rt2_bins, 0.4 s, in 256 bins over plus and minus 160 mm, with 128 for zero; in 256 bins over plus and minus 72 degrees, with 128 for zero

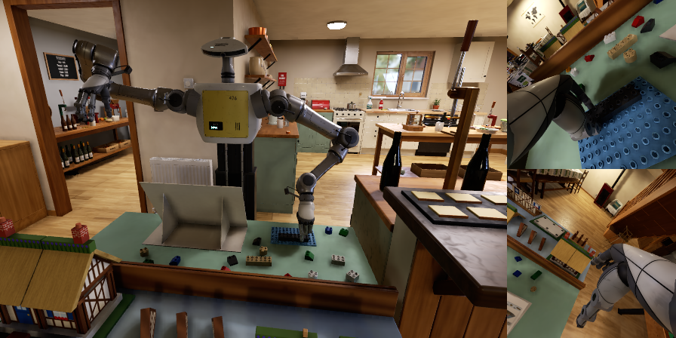R 453 -384 530, 0 0 -100, 100 0 0, 104, tips 9 -10 133, 25 112 135, 7 113 135, -11 113 131. L 339 370 27, 0 0 -100, -100 -3 0, 17, tips 15 -27 134, 17 -72 135, 7 -48 68, -11 -46 60. Base. Camera 1329 292 637, -94 -12 -30, -13 99 0

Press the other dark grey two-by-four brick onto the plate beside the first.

0 128 128 128 128 128 128 0 128 128 128 128 128 128 128 128 128 128 128 128 124 127 144 128 128 128 190 127 133 128 128 121 128 128 129 134 128 129 132 128 128 128
